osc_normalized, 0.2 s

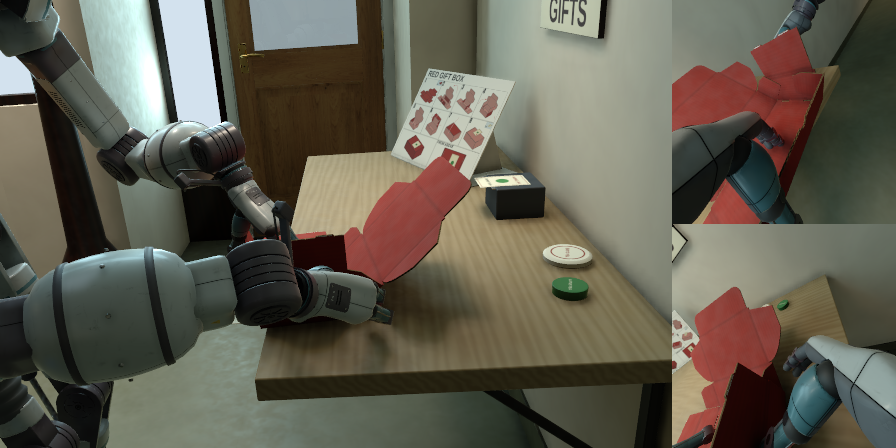R 652 -168 68, -18 86 -49, 94 1 -33, 110, tips 23 -9 153, 30 121 155, 6 121 155. L 506 41 24, -4 4 -100, -84 55 6, 119, tips 22 21 148, 30 -124 155, 5 -131 152. Base. Camera 700 -1012 517, -4 93 -36, 100 2 -7

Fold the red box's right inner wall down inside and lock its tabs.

[0.035, 0.077, 0.016, 0.076, 0.128, 0.154, -1.00, 0.000, -0.055, -0.018, -0.001, 0.031, -0.006, 0.000, 0.041, -0.003, 0.020, -0.010, -0.001, -0.001, 0.005, -0.005, -1.00, 0.000, 0.000, 0.000, -0.001, 0.031, 0.004, 0.000, 0.000, 0.000, 0.000, 0.000, 0.000]
